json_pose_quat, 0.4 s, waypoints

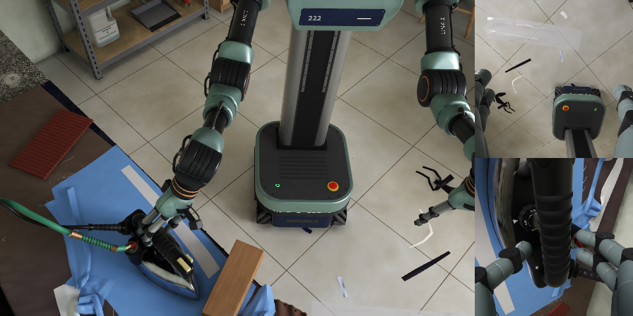R 721 -459 150, 23 -45 -86, 62 -62 49, 48, tips 0 -33 145, 12 32 147, -12 32 147. L 657 237 109, 0 0 -100, 0 -100 0, 126, tips 0 75 145, 12 -74 147, -12 -74 147. Camera 1177 -269 1044, -60 -1 -80, -2 100 0
{"right": {"position": [0.721, -0.459, 0.150], "rotation": [0.261, 0.898, 0.352, 0.027], "gripper": 0.048, "thumb": [0.000, -0.033, 0.145], "index": [0.012, 0.032, 0.147], "middle": [-0.012, 0.032, 0.147]}, "left": {"position": [0.657, 0.237, 0.109], "rotation": [0.001, -1.000, 0.000, 0.001], "gripper": 0.126, "thumb": [0.000, 0.075, 0.145], "index": [0.012, -0.074, 0.147], "middle": [-0.012, -0.074, 0.147]}}

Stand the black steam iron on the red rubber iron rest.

{"right": {"position": [0.726, -0.468, 0.133], "rotation": [0.262, 0.898, 0.352, 0.029], "gripper": 0.040, "thumb": [0.000, -0.027, 0.145], "index": [0.012, 0.027, 0.146], "middle": [-0.012, 0.027, 0.146]}}
